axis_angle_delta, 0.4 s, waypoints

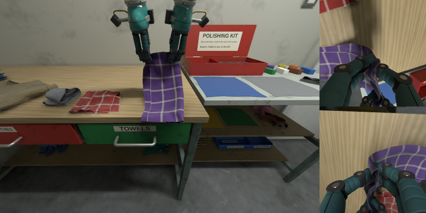R 647 -48 978, 28 12 -95, -94 -14 -30, 0, tips 0 -8 143, 12 5 144, -12 5 145. L 643 46 979, 29 -10 -95, 94 -12 30, 0, tips 0 5 147, 12 -4 147, -12 -5 148. Base. Head 0 33. Camera 197 0 1055, 84 0 -54, 0 -100 0

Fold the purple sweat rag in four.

right position: 1.8 0.0 -2.1; rotation: -0.16 -0.99 -0.03 0.2; thumb: 0.0 1.4 -0.7; index: 0.0 -1.1 -0.5; middle: 0.0 -1.2 -0.5
left position: 1.7 0.0 -2.0; rotation: 0.14 0.41 -0.90 0.1; thumb: 0.0 -2.3 -1.4; index: 0.0 1.8 -0.9; middle: 0.0 1.9 -1.0
base: 0.0 0.0 0.0
